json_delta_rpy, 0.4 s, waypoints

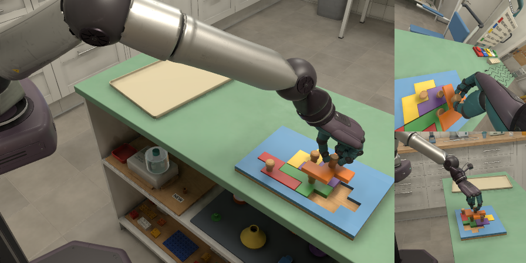R 636 -421 108, 1 2 -100, 81 -59 0, 15, tips 15 31 124, 24 61 126, 6 60 126, -10 43 56, -22 42 51. Base. Camera 88 -777 676, 39 67 -63, 85 -53 -4

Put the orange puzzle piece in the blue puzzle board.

{"arm": {"position": {"x": -6.9, "y": -37.4, "z": -33.9}, "rotation": {"roll": 0.0, "pitch": -0.2, "yaw": 0.0}, "grip": 0.01, "thumb": {"thumb_x": 1.0, "thumb_y": 11.0, "thumb_z": -2.5}, "index": {"index_x": -1.0, "index_y": -6.4, "index_z": -2.4}, "middle": {"middle_x": -0.3, "middle_y": -3.1, "middle_z": -1.8}, "ring": {"ring_x": -0.1, "ring_y": -0.2, "ring_z": 0.1}, "little": {"little_x": 0.5, "little_y": -0.4, "little_z": 0.9}}}
